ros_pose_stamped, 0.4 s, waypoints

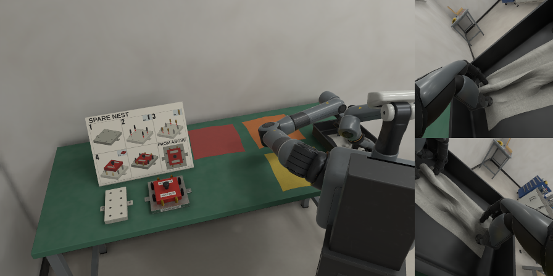R 480 24 841, 1 0 -100, 61 -80 0, 17, tips 17 24 123, 26 70 124, 6 44 75, -13 41 67. L 658 107 841, 1 0 -100, -61 79 -1, 18, tips 17 -22 124, 26 -69 125, 6 -44 75, -13 -40 67. Base. Camera -804 129 1778, 73 37 -58, 41 -91 -6
right_pose: {position: {x: 0.4803, y: 0.0237, z: 0.8406}, orientation: {x: -0.948, y: -0.319, z: -0.003, w: 0.000}}
right_gripper: {position: 0.0170}
right_thumb: {thumb_x: 0.0167, thumb_y: 0.0236, thumb_z: 0.1229}
right_index: {index_x: 0.0256, index_y: 0.0702, index_z: 0.1245}
right_middle: {middle_x: 0.0056, middle_y: 0.0439, middle_z: 0.0754}
right_ring: {ring_x: -0.0131, ring_y: 0.0406, ring_z: 0.0669}
left_pose: {position: {x: 0.6580, y: 0.1072, z: 0.8413}, orientation: {x: -0.324, y: 0.946, z: -0.003, w: 0.003}}
left_gripper: {position: 0.0176}
left_thumb: {thumb_x: 0.0166, thumb_y: -0.0222, thumb_z: 0.1236}
left_index: {index_x: 0.0255, index_y: -0.0690, index_z: 0.1249}
left_middle: {middle_x: 0.0056, middle_y: -0.0435, middle_z: 0.0748}
left_ring: {ring_x: -0.0131, ring_y: -0.0401, ring_z: 0.0671}
base: {forward: 0.0000, left: 0.0000, turn_left: 0.000}

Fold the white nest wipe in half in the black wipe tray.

right_pose: {position: {x: 0.4767, y: 0.0280, z: 0.8384}, orientation: {x: -0.947, y: -0.320, z: -0.005, w: -0.008}}
right_gripper: {position: 0.0565}
right_thumb: {thumb_x: 0.0170, thumb_y: -0.0047, thumb_z: 0.1222}
right_index: {index_x: 0.0281, index_y: 0.0939, index_z: 0.1237}
right_middle: {middle_x: 0.0056, middle_y: 0.0439, middle_z: 0.0755}
right_ring: {ring_x: -0.0132, ring_y: 0.0406, ring_z: 0.0670}
left_pose: {position: {x: 0.6548, y: 0.1122, z: 0.8386}, orientation: {x: -0.325, y: 0.946, z: -0.005, w: 0.001}}
left_gripper: {position: 0.0668}
left_thumb: {thumb_x: 0.0171, thumb_y: 0.0103, thumb_z: 0.1220}
left_index: {index_x: 0.0292, index_y: -0.1081, index_z: 0.1214}
left_middle: {middle_x: 0.0056, middle_y: -0.0439, middle_z: 0.0746}
left_ring: {ring_x: -0.0131, ring_y: -0.0402, ring_z: 0.0674}
base: {forward: 0.0001, left: 0.0000, turn_left: 0.000}
